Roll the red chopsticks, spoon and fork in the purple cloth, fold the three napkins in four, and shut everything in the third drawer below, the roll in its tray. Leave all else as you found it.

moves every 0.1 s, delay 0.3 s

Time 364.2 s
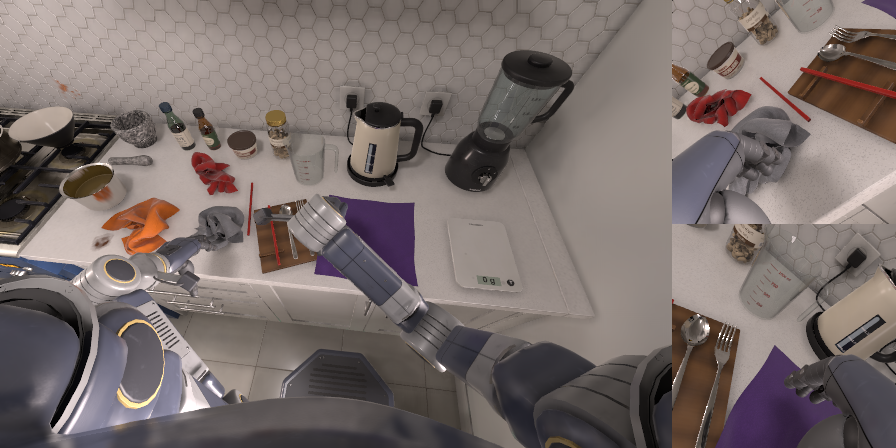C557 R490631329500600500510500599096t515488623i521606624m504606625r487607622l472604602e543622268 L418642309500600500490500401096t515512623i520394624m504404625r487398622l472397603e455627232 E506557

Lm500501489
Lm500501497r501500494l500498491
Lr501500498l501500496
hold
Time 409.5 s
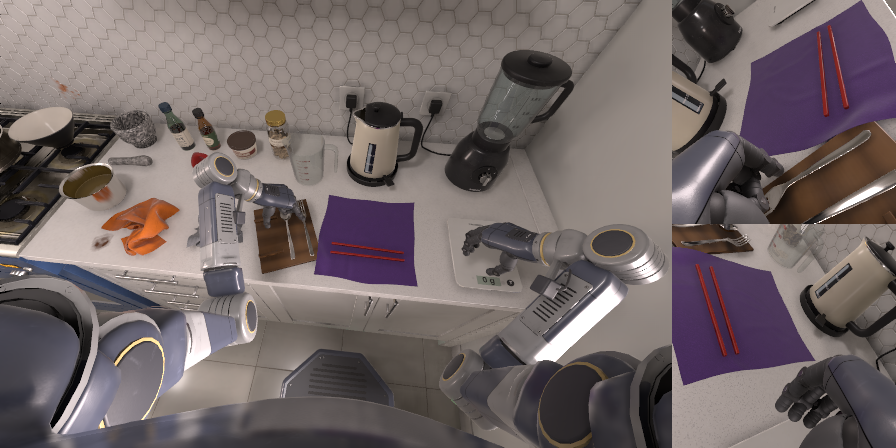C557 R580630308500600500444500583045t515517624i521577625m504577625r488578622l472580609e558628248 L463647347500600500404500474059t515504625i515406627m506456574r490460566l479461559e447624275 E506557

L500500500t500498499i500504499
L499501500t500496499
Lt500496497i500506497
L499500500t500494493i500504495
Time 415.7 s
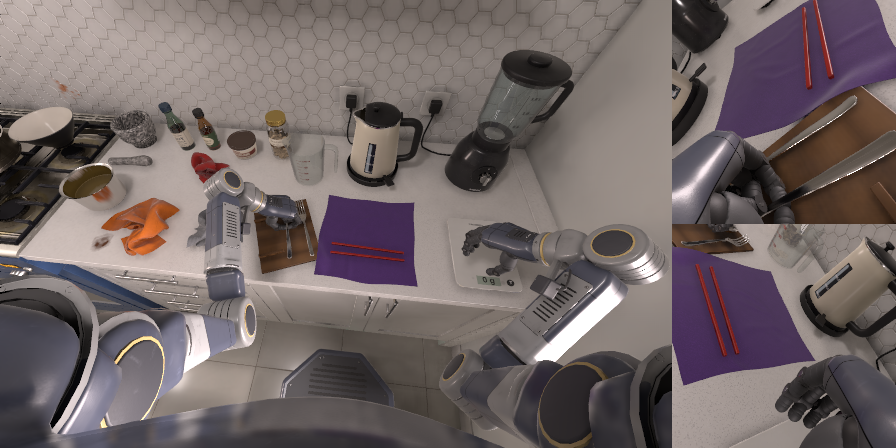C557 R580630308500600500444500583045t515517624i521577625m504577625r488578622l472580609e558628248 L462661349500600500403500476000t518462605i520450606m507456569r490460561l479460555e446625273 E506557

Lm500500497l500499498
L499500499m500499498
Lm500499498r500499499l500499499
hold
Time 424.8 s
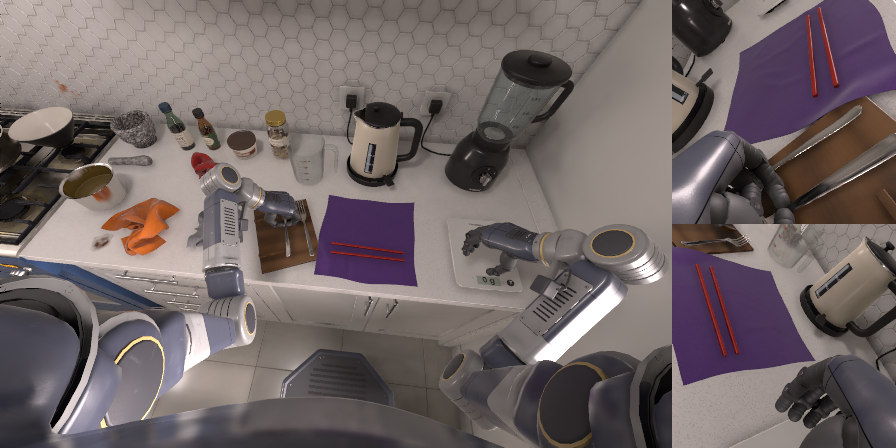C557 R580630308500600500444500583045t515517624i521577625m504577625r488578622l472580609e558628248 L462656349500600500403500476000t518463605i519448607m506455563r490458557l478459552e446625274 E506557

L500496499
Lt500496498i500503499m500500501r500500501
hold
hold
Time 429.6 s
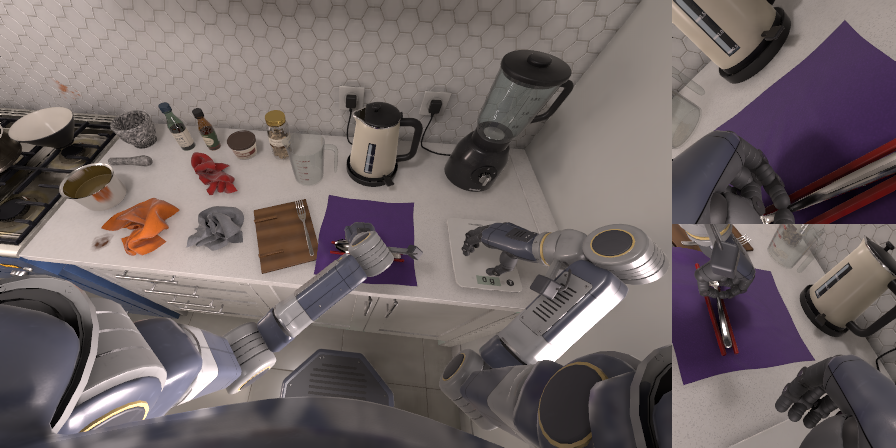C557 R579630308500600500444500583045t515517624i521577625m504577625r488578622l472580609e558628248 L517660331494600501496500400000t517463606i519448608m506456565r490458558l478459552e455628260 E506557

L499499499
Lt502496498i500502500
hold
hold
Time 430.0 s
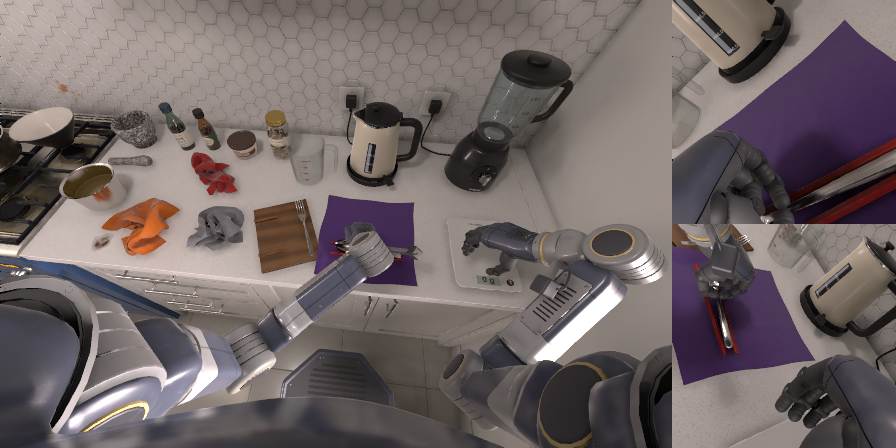C557 R579630308500600500444500583045t515517624i521577625m504577625r488578622l472580609e558628248 L517660331494600501496500400000t517463606i519448608m506456565r490458558l478459552e455628260 E506557

L499500499
Lt500498499i500501499
Lt500501500i500499500
Lt500502500i500498500
Lt500501500i500499500
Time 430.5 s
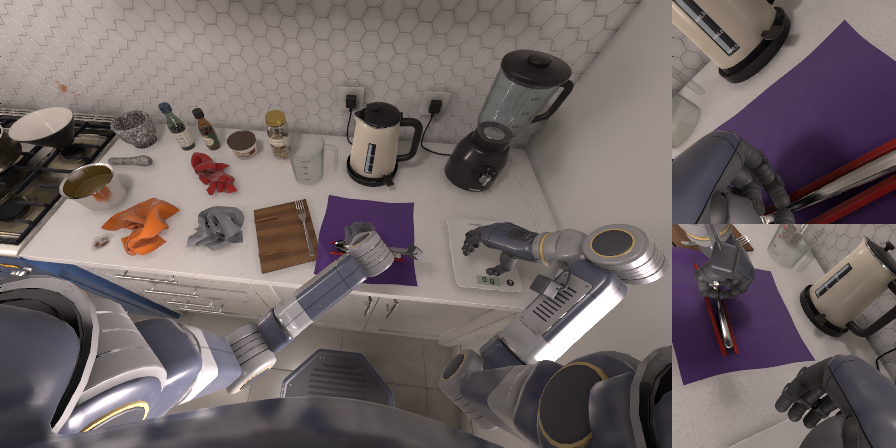C557 R579630308500600500444500583045t515517624i521577625m504577625r488578622l472580609e558628248 L517660331494600501496500400000t517463606i519448608m506456565r490458558l478459552e455628260 E506557

Lt500502500i499497500
Li499495500m500501503r500500502l501502503
Lt500500501m500501505r500499504l500501503
Lt500501501i499496500m500500504r500502506
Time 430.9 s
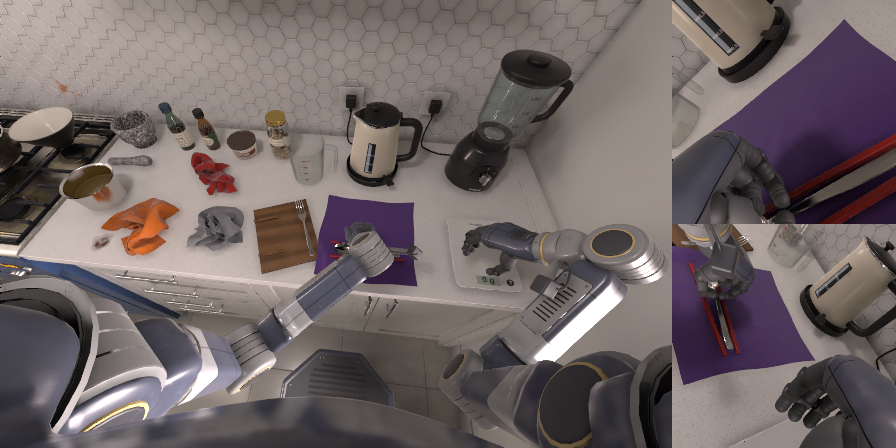C557 R579630308500600500444500583045t515517624i521577625m504577625r488578622l472580609e558628248 L517660331494600501496500400000t517464606i519446608m506456566r490458558l478459552e455628260 E506557

Li500497500m500499504l500500502
Lt501502500m500500502r500502503
Lt501503500i500497500m500500502r500500502l501500502
Lt500503500m500500502
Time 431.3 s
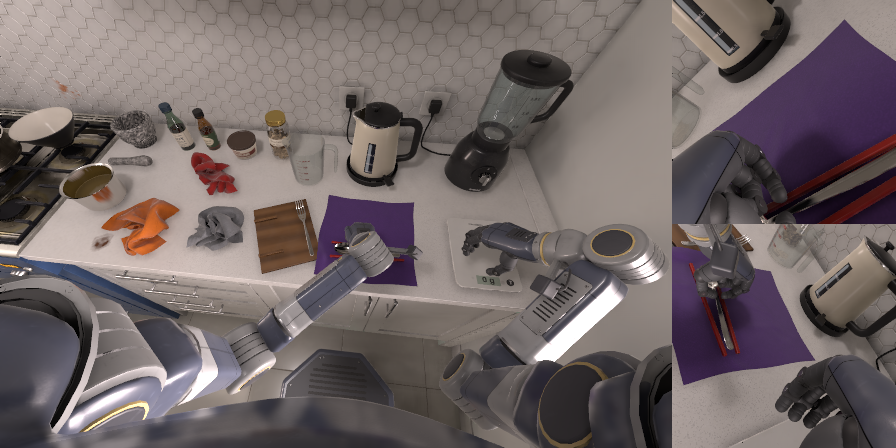C557 R579630308500600500444500583045t515517624i521577625m504577625r488578622l472580609e558628248 L517660331494600501496500400002t517465607i518440608m506456570r490459563l478460555e455628260 E506557

Lm500500502l500500502
Lm500500502
L499497499
L499494499t500501500l501501501
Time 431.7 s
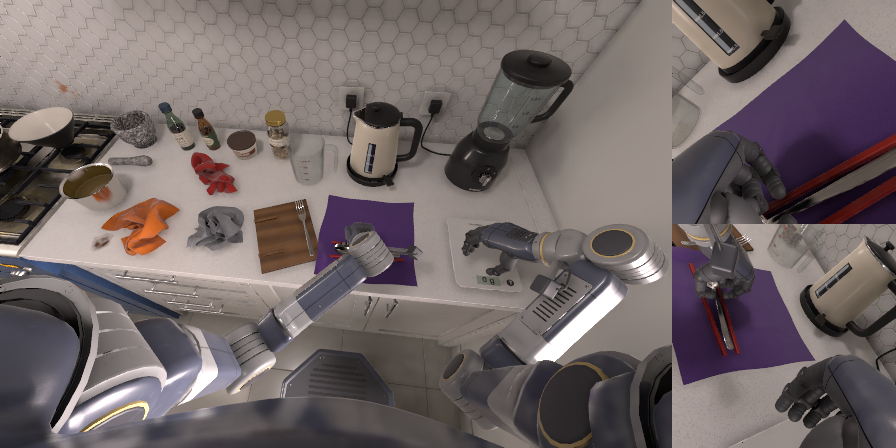C557 R579630308500600500444500583045t515517624i521577625m504577625r488578622l472580609e558628248 L517660331494600501496500400007t518469607i518437608m506456573r490459566l478460558e455628260 E506557

L499490499
L499486499
L499486499
L499490499
L499495499
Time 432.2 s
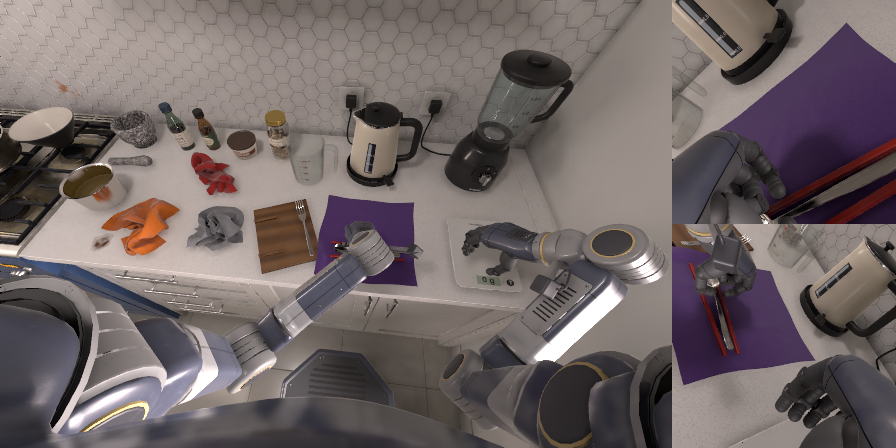C557 R579630308500600500444500583045t515517624i521577625m504577625r488578622l472580609e558628248 L517658331494600501496500400008t517469607i518437608m506456574r490459566l479461559e456628260 E506557

hold
hold
L498497500500501499500t500501500i499499500
L495495501500503499500
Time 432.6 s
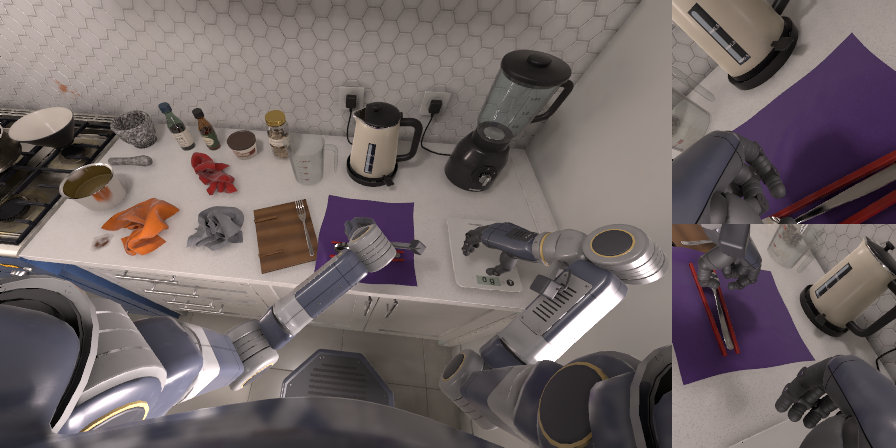C557 R579630308500600500444500583045t515517624i521577625m504577625r488578622l472580609e558628248 L517654331494600501496500400008t517470607i518437608m506456574r490459566l479461559e457628261 E506557

L491493502500507498500
L488492503499510497500
L485492504499513497500
L483493506499514497500
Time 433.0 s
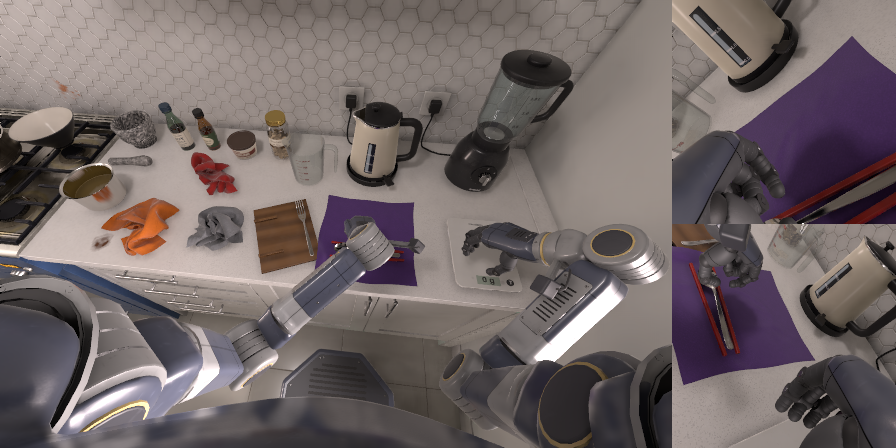C557 R579630308500600500444500583045t515517624i521577625m504577625r488578622l472580609e558628248 L516652331495600501494500400009t517470607i518436608m506456574r490459566l479461559e456628261 E506557

L482495507500515498500
L481498508500516499500
L481499508500516500500
L480500508500516500500
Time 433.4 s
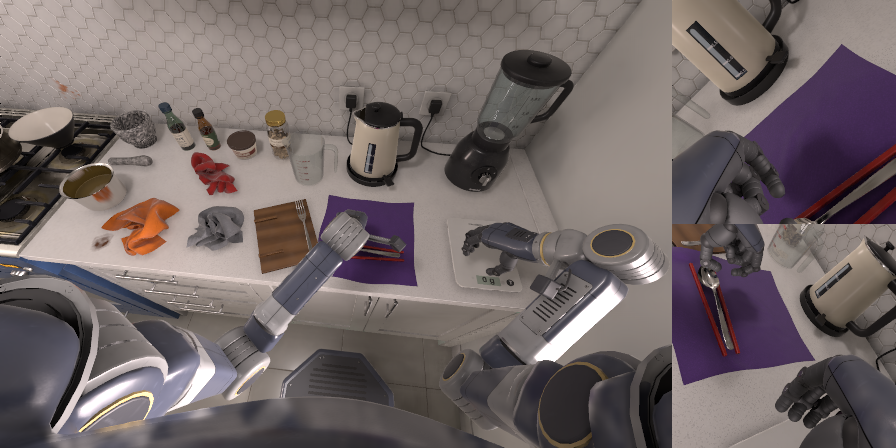C557 R579630308500600500444500583045t515517624i521577625m504577625r488578622l472580609e558628248 L510649333500600499476499403009t517470607i517436608m506456574r490459566l479461559e452629258 E506557

L481500508500517500500
L481500508500516500500
L481500508501516500500
L480500508500516500500
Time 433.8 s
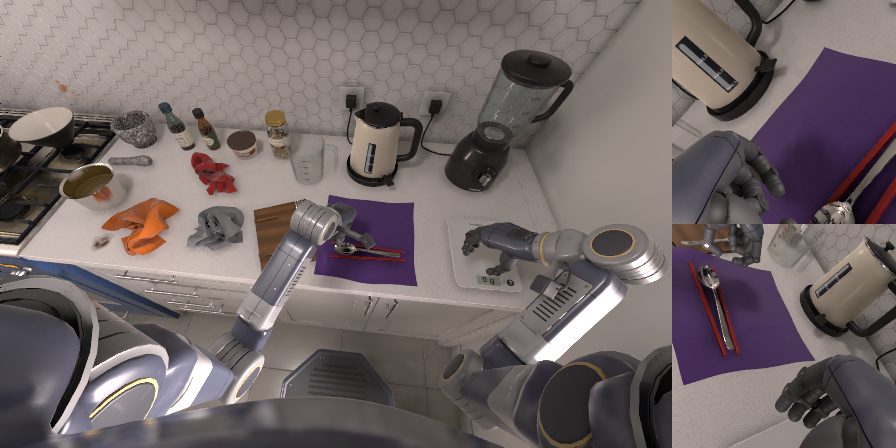C557 R579630308500600500444500583045t515517624i521577625m504577625r488578622l472580609e558628248 L503649337500600499454499411009t517470607i517436608m506456574r490459566l479461559e450629256 E506557

L481500508500516500500
L481499508501517500500
L481499508501517500500
L481500508500516500500
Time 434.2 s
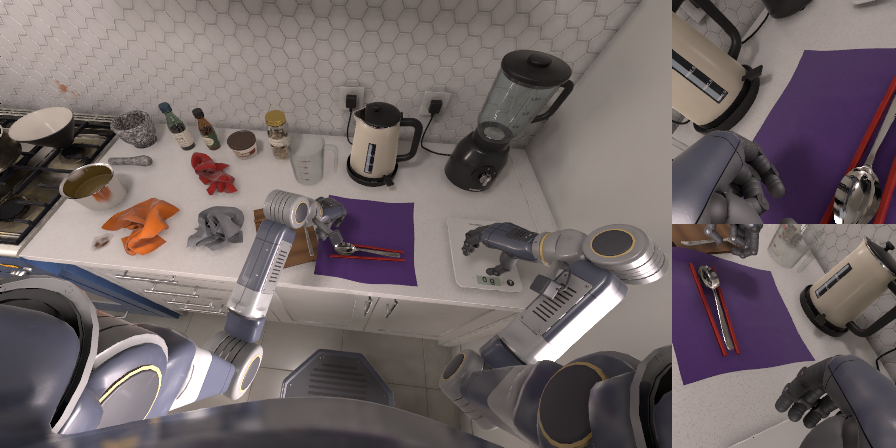C557 R579630308500600500444500583045t515517624i521577625m504577625r488578622l472580609e558628248 L494649341500600499434500425009t517470607i517436608m506456574r490459566l479461559e450629258 E506557

L481500508500516500500
L482500508500515500500
L484502507500514500500
L485503506500512500500
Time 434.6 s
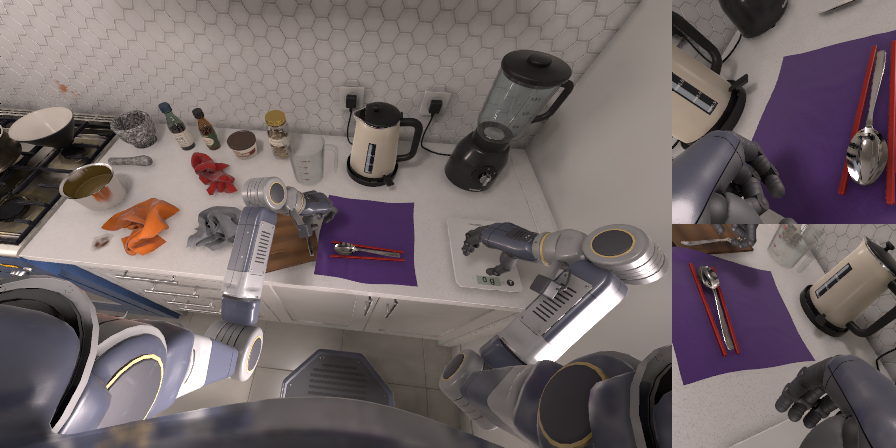C557 R579630308500600500444500583045t515517624i521577625m504577625r488578622l472580609e558628248 L486649345500600500417500444009t517470607i517436608m506456574r490459566l479461559e450628264 E506557

L488505504500509500500
L491507502500506500500
L493508501500505500500
L494508501500504500500
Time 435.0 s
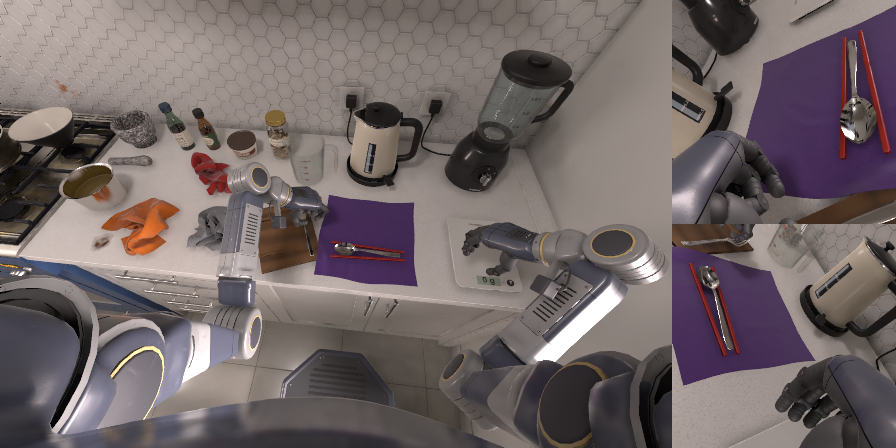C557 R579630308500600500444500583045t515517624i521577625m504577625r488578622l472580609e558628248 L479650348500600500407500463009t517470607i517436608m506456574r490459566l479461559e449626271 E506557

L495508501500503500500
L496507501500502500500
L497505500500502500500
L498502500
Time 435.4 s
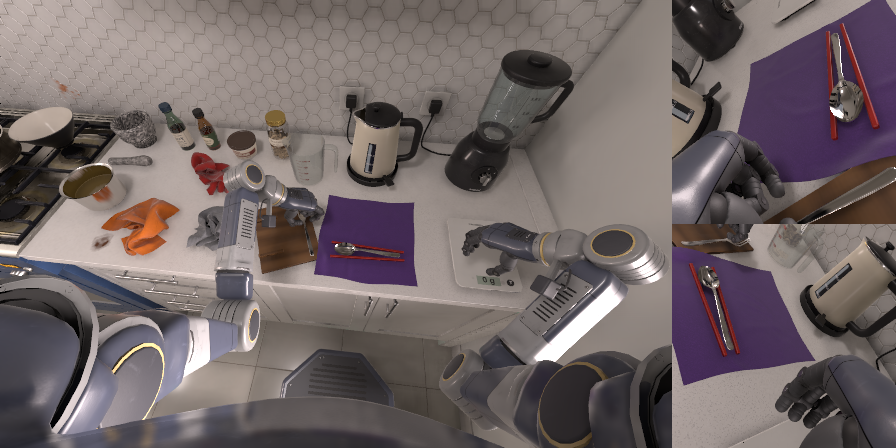C557 R579630308500600500444500583045t515517624i521577625m504577625r488578622l472580609e558628248 L476654349500600499404500470009t517470607i517436608m506456574r490459566l479461559e448625273 E506557

hold
L500500499
hold
hold
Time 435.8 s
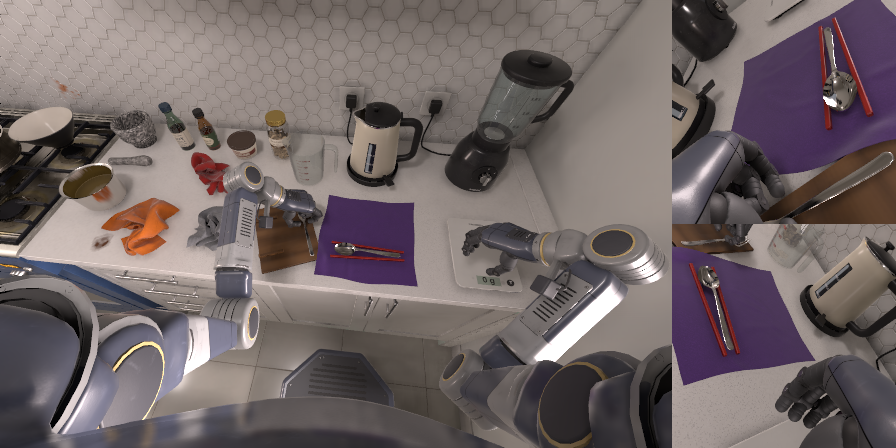C557 R579630308500600500444500583045t515517624i521577625m504577625r488578622l472580609e558628248 L475656350501600499404500473009t517470607i517436608m506456574r490459566l479461559e448625273 E506557

L500501499
L500502499
L500505498
L499507498501500501500
L499509499
L500508499
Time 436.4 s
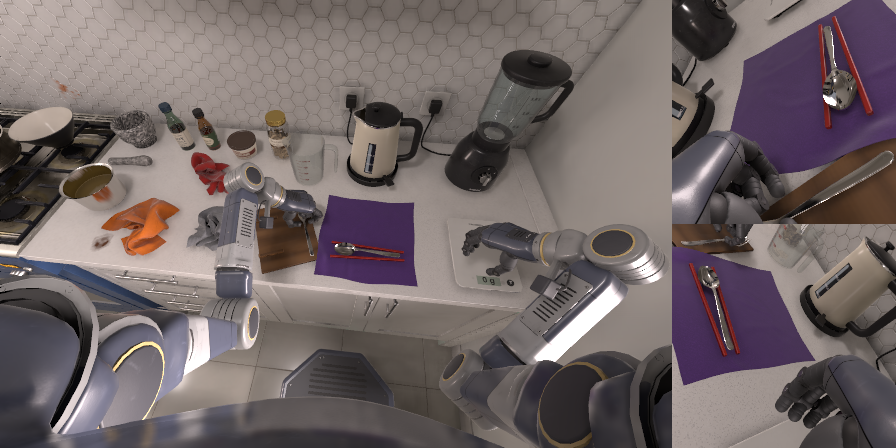C557 R579630308500600500444500583045t515517624i521577625m504577625r488578622l472580609e558628248 L475657350500600499404500473009t517470607i517436608m506456574r490459566l479461559e448625273 E506557

L500506499
L500503499
L500501499
hold
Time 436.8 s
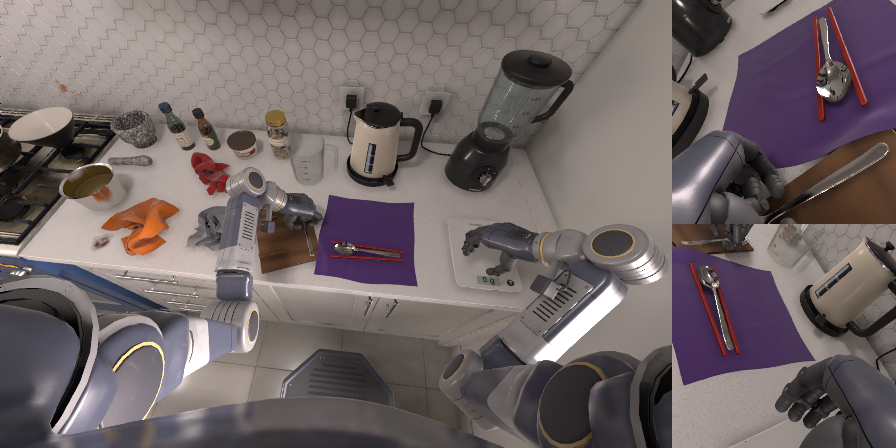C557 R579630308500600500444500583045t515517624i521577625m504577625r488578622l472580609e558628248 L475660350499600500404500473009t517470607i517436608m506456574r490459566l479461559e448625272 E506557

hold
Lt500496500i501505500
Lt500495500i501506500
Li501506500
Li500506500
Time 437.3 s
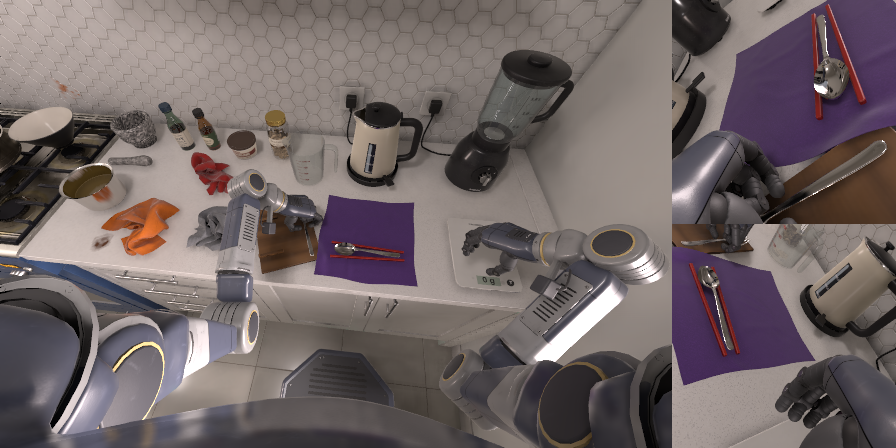C557 R579630308500600500444500583045t515517624i521577625m504577625r488578622l472580609e558628248 L475661350500600500404500473009t517470607i517436608m506456574r490459566l479461559e448625272 E506557

Lt500499500i500506500
Lt500498500i501506499
Lt500501500i500501499
Lt500499498i500502498m500500499r500500499
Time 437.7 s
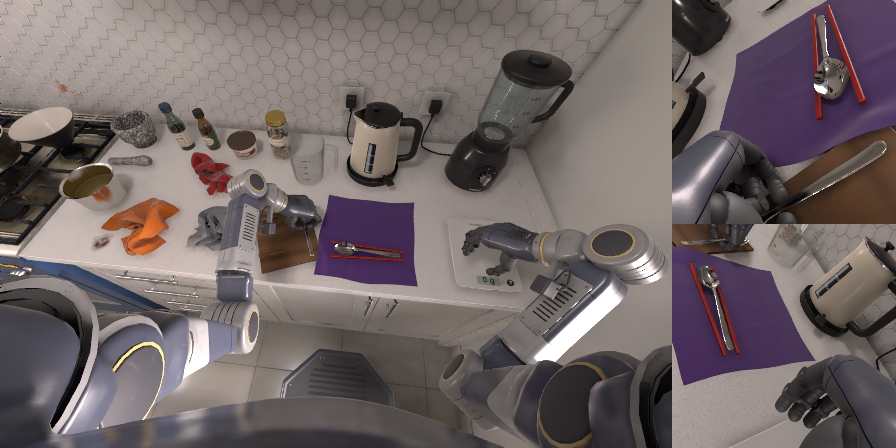C557 R579630308500600500444500583045t515517624i521577625m504577625r488578622l472580609e558628248 L475661350500600500404500473001t517466607i518443609m506456574r490459566l479461559e448625272 E506557

Lt501496497i501504497m500500497r500500497l500500497
Ll501500497
Lt501496498i501505498m500500497r500500497
Lm500500497r500500497l501499498
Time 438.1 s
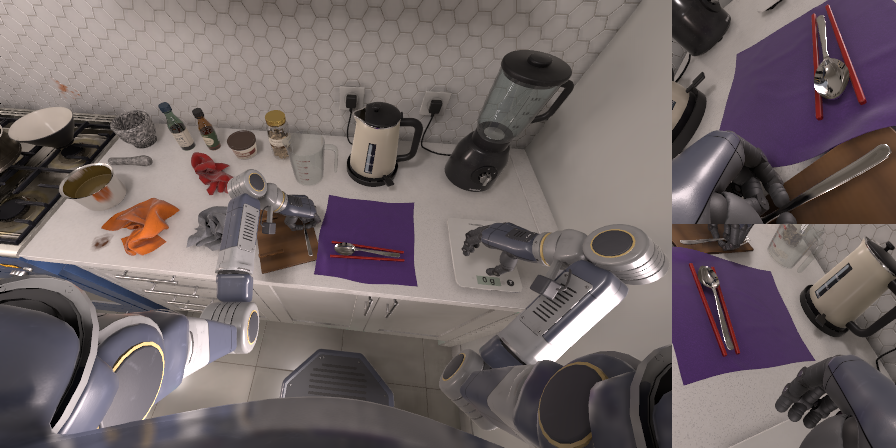C557 R579630308500600500444500583045t515517624i521577625m504577625r488578622l472580609e558628248 L475661350500600500404500473000t517466607i519446608m506456574r490459566l479461559e448625272 E506557

Lm500500497l501500498
Lt500496499m500500497r500500497l500500498
Lm500500497l500500498
Lm500500497r500499497l500500498
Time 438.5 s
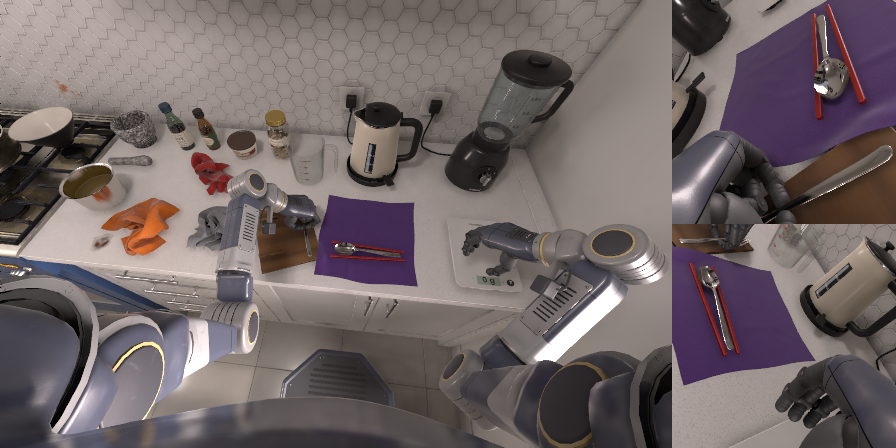C557 R579630308500600500444500583045t515517624i521577625m504577625r488578622l472580609e558628248 L475661350500600500404500473000t518465606i519447608m507456570r490460562l479461556e448625272 E506557

hold
Lm500500497r500499498l500499498
L499498499
L499496499
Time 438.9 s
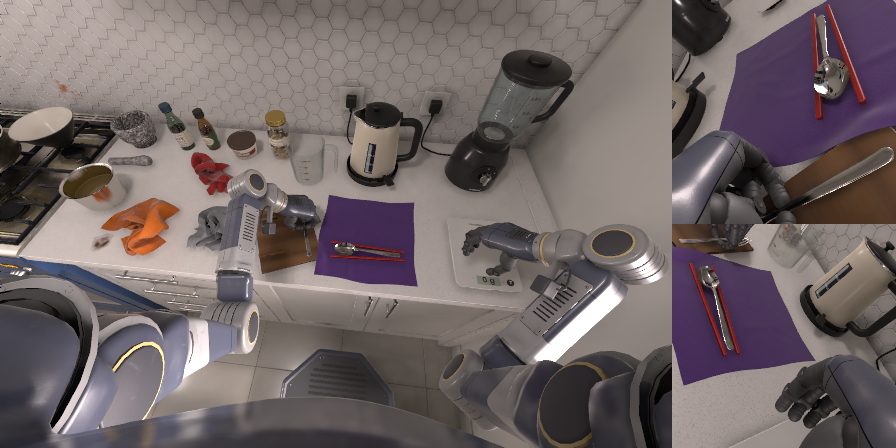C557 R579630308500600500444500583045t515517624i521577625m504577625r488578622l472580609e558628248 L475661350500600500404500473000t518465606i519447608m507456566r490459559l479460553e448625272 E506557

L500494499t501495498m500499499r500499499l500499499
L500492499
L500491499
L500491499r499499499l500499500
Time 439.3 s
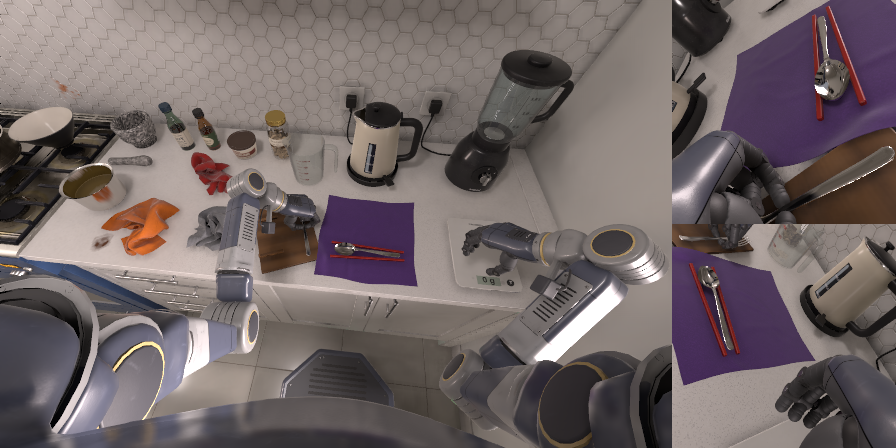C557 R579630308500600500444500583045t515517624i521577625m504577625r488578622l472580609e558628248 L475661350500600500404500473000t518465606i519447608m507456563r490459557l478459552e448625272 E506557

L500491499
L500491499
L499491499
L499492499
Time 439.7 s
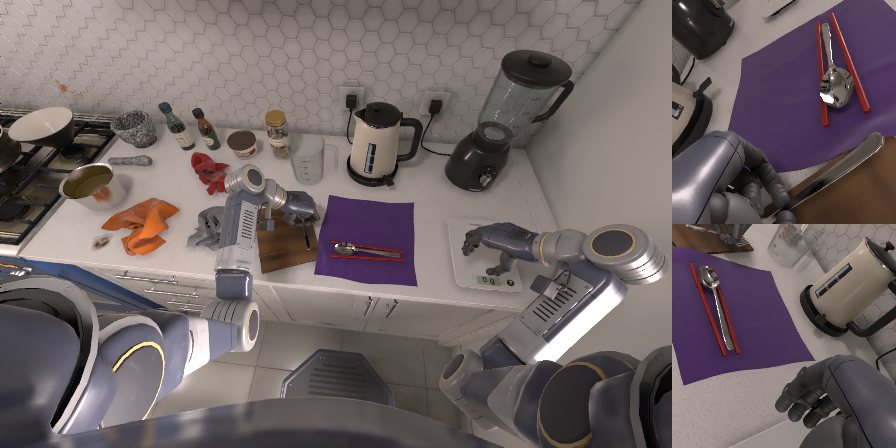C557 R579630308500600500444500583045t515517624i521577625m504577625r488578622l472580609e558628248 L475657350500600500404500473000t518465606i519447608m507455563r490457556l478458551e448625273 E506557

L500493499
L500495499i500503499m500500501r500500501l501501501
L500497499
Lm500500502r500501502l501501502
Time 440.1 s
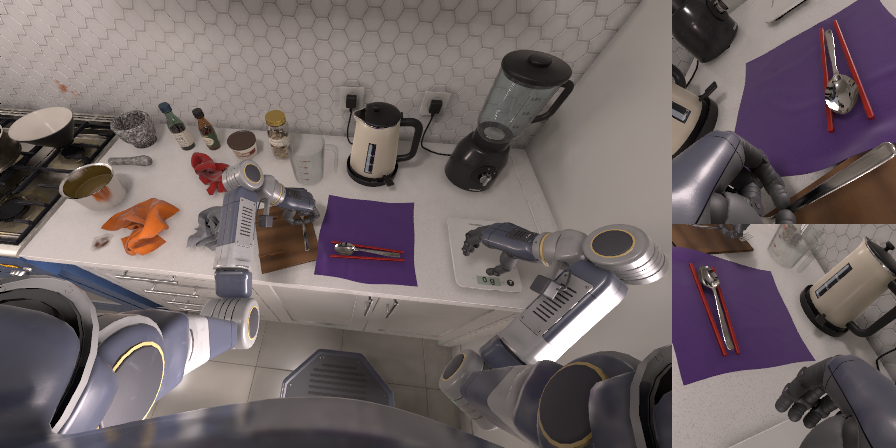C557 R579630308500600500444500583045t515517624i521577625m504577625r488578622l472580609e558628248 L475654350500600500404500473000t518464606i519448607m507455563r489457556l478458551e448625273 E506557

hold
hold
L501498498500499500500
L503496497500497500500
L507493495500495500500
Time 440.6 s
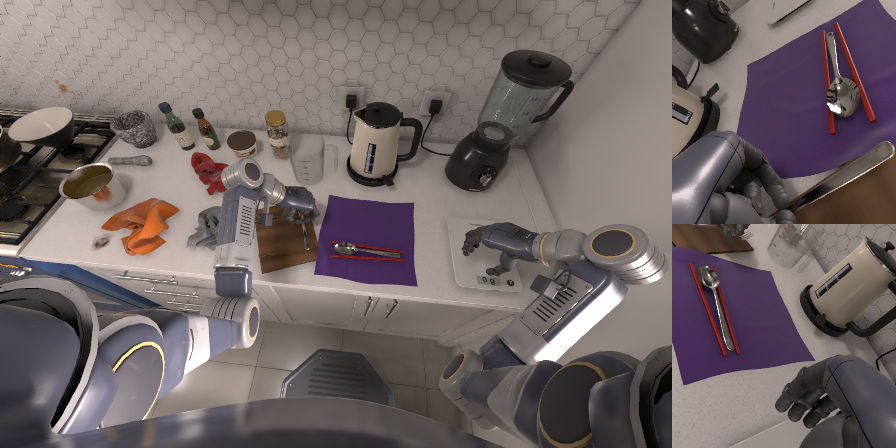C557 R579630308500600500444500583045t515517624i521577625m504577625r488578622l472580609e558628248 L475653350500600500404500473000t518464606i519448608m507455565r490458558l478459553e448625274 E506557

L510491493500493500500
L512491492500491500500
L512492492501489500500
L512495492501488500500
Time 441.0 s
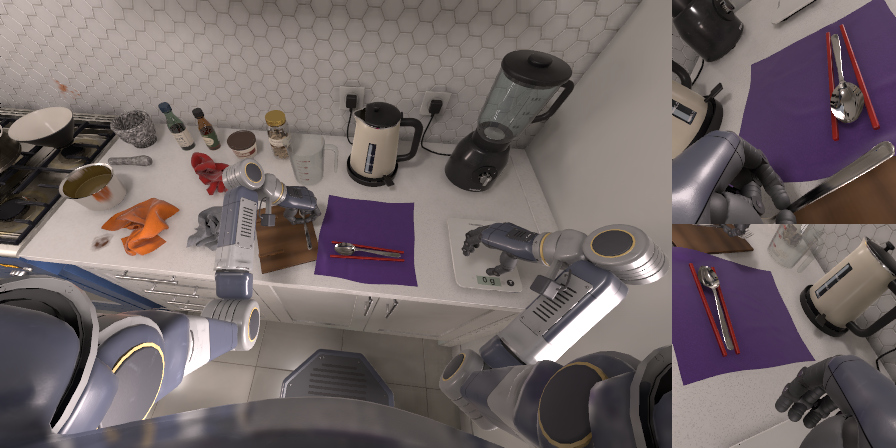C557 R580630308500600500444500583045t515517624i521577625m504577625r488578622l472580609e558628248 L477651349500600500405500469000t518464606i519448608m507455565r490458558l478459553e448625273 E506557

L511498493501488500500
L511499494501489500500
L511499494500489500500
L510499494500489500500
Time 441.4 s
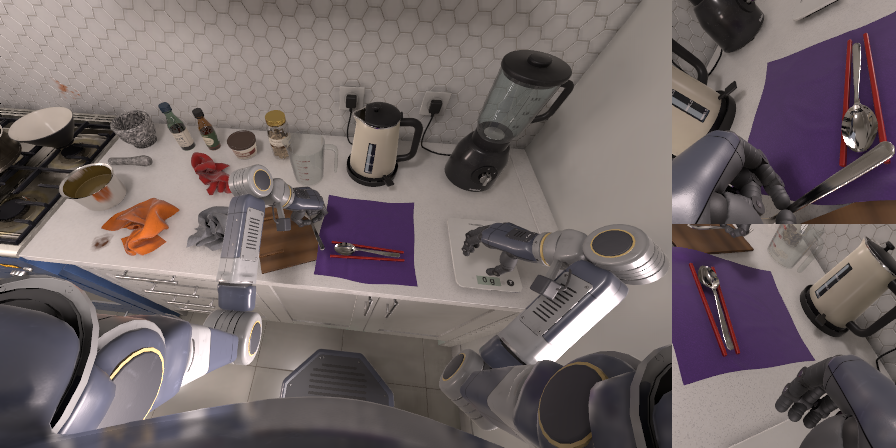C557 R579630308500600500444500583045t515517624i521577625m504577625r488578622l472580609e558628248 L482648346499600501411500455000t518464606i519448608m507455565r490458558l478459553e449627267 E506557

L510499494501489501500
L511499494501488501500
L511499493501488500500
L510499494501489500500
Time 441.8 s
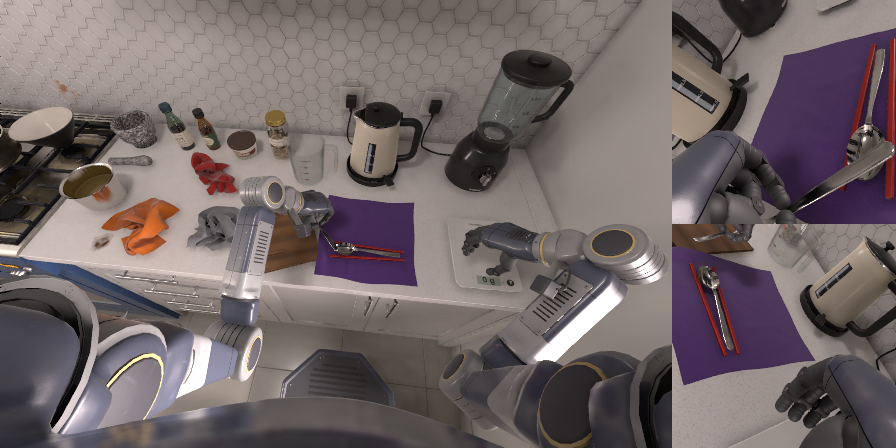C557 R579630308500600500444500583045t515517624i521577625m504577625r488578622l472580609e558628248 L487648344499600501420500440000t518464606i519448608m507455565r490458558l478459553e449628262 E506557

L510499494501489501500
L510500494501488501500
L510500494501488501500
L511499493500489500500
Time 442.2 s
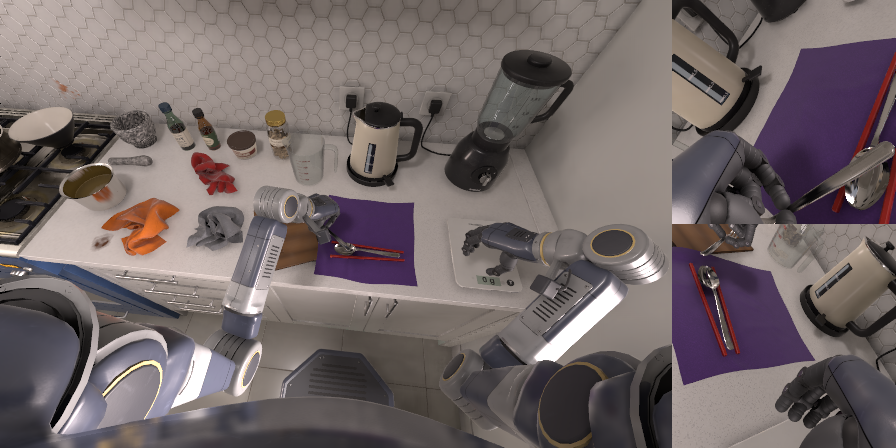C557 R579630308500600500444500583045t515517624i521577625m504577625r488578622l472580609e558628248 L492648341498600502433500426000t518464606i519448608m507455565r490458558l478459553e449629257 E506557

L511499494500489500500
L510499494501489501500
L511500493501488501500
L512501493500488500500
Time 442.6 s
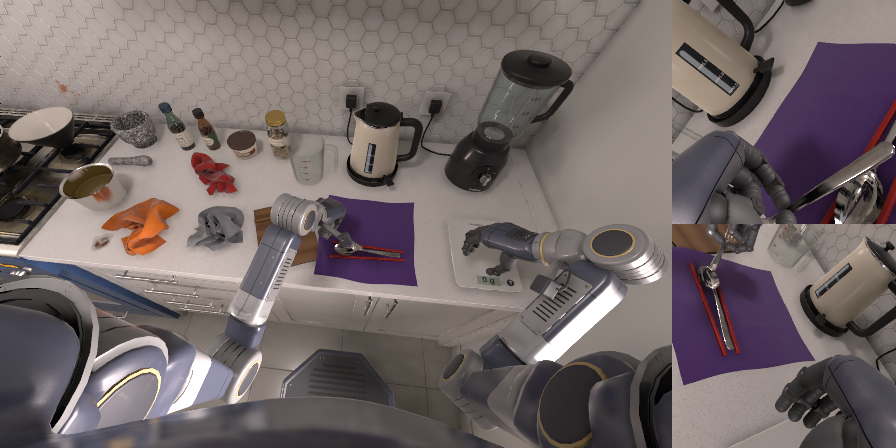C557 R579630308500600500444500583045t515517624i521577625m504577625r488578622l472580609e558628248 L496648339497600502445500416000t518464606i519448608m507455565r490458558l478459553e449629255 E506557

L513502493500489500500
L513502493500489501500
L513502492500488501500
L514503492501488500500
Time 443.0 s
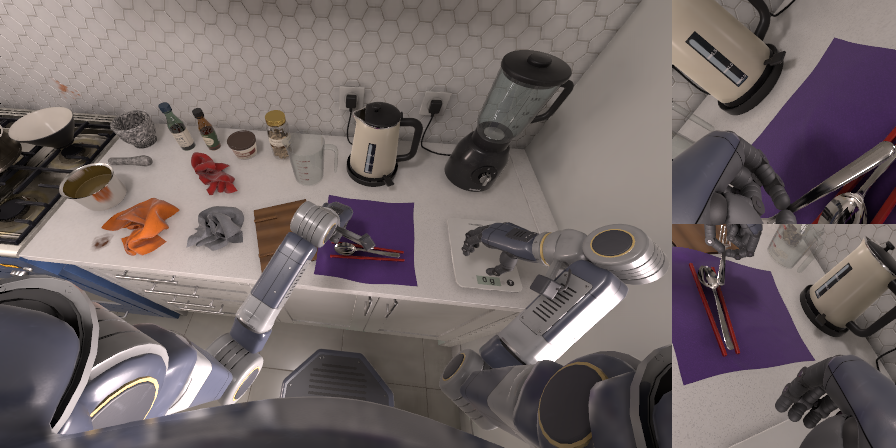C557 R579630308500600500444500583045t515517624i521577625m504577625r488578622l472580609e558628248 L501648337496600502461500408000t518464606i519448608m507455565r490458558l478459553e450629255 E506557

L514503491500489500500
L514503492500489501500
L513503492500489501500
L512504493500490500500
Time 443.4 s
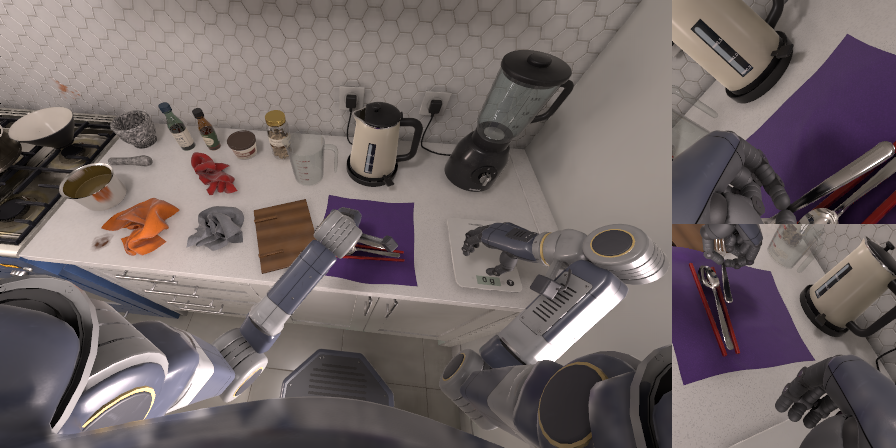C557 R579630308500600500444500583045t515517624i521577625m504577625r488578622l472580609e558628248 L508650333494600502480500402000t518464606i519448608m507455565r490458558l478459553e452629258 E506557

L509505494500492500500
L506506496500494500500
L504508497
L502509498500499500500
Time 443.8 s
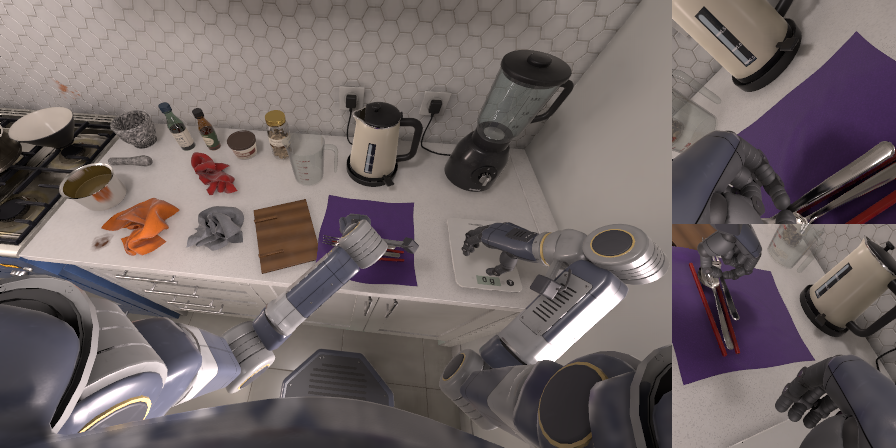C557 R579630308500600500444500583045t515517624i521577625m504577625r488578622l472580609e558628248 L513651331493600500494500400000t518464606i519448608m507455565r490458558l478459553e455628261 E506557

L500509498
L500509499t501495497
L500507499
L500504499
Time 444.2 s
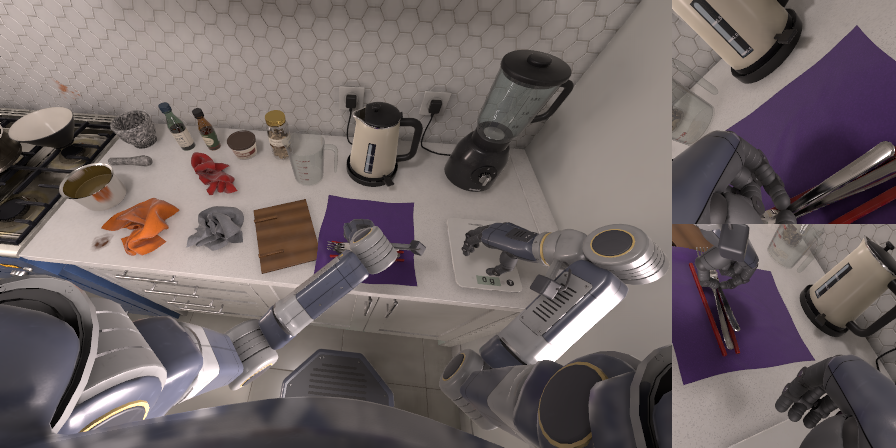C557 R579630308500600500444500583045t515517624i521577625m504577625r488578622l472580609e558628248 L516655330493600500500500400000t518464606i519448608m507455565r490458558l478459553e456628261 E506557

L499503499
hold
L499500499
hold
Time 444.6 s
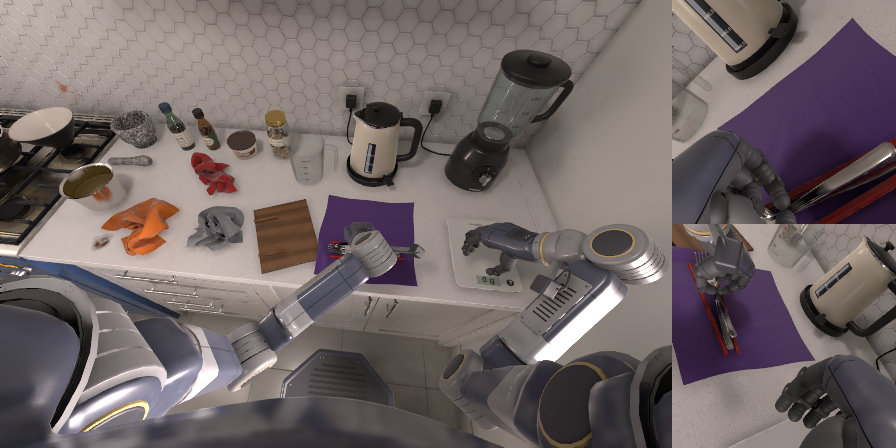C557 R579630308500600500444500583045t515517624i521577625m504577625r488578622l472580609e558628248 L516658330493600500500500400000t518464606i519448608m507455565r490458558l478459553e456628261 E506557

hold
hold
Lt500497499i500501500
Lt501500500i500501500
